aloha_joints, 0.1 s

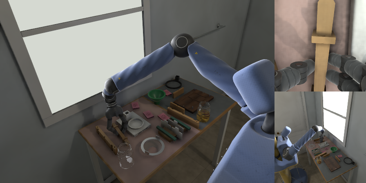R joints 122 -10 -131 79 -46 54 -83, 739 224 30, -26 1 -97, -5 -100 0, 17, tips 0 -20 177, 15 20 178, -15 20 178. Torso joints 463. Base. Camera -103 580 880, 72 -44 -53, -56 -83 -7
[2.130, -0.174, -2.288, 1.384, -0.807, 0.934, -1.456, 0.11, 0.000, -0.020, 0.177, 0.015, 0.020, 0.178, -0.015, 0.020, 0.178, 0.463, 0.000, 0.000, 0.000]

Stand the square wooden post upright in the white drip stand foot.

[2.130, -0.173, -2.288, 1.384, -0.807, 0.934, -1.456, 0.02, 0.000, -0.013, 0.174, 0.015, 0.015, 0.176, -0.015, 0.015, 0.176, 0.463, 0.000, 0.000, 0.000]
